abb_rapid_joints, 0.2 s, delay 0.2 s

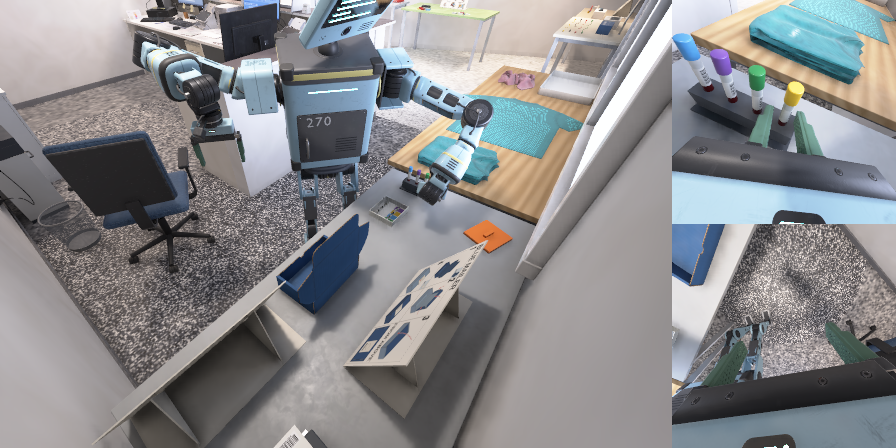R joints 17 116 6 130 116 -81 38, 298 -384 347, 0 0 -100, -1 -100 0, 110. L joints 92 50 -128 101 94 -104 20, 226 413 59, -72 49 -49, 57 82 0, 30. Torso joints 497. Base. Camera 1165 -195 860, -70 13 -70, 19 98 -1
T_ROB_R: MoveAbsJ [17.0,115.7,5.5,129.7,116.3,-81.3,38.3], vmax, fine, tool0;
T_ROB_R: g_MoveTo 110.0;
T_ROB_L: MoveAbsJ [91.8,49.7,-127.7,101.3,93.8,-103.5,20.2], vmax, fine, tool0;
T_ROB_L: g_MoveTo 29.8;
Set_torso [497.0];
Set_base [0.0,0.0,0.0];

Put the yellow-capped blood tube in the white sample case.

T_ROB_L: g_MoveTo 0.0;
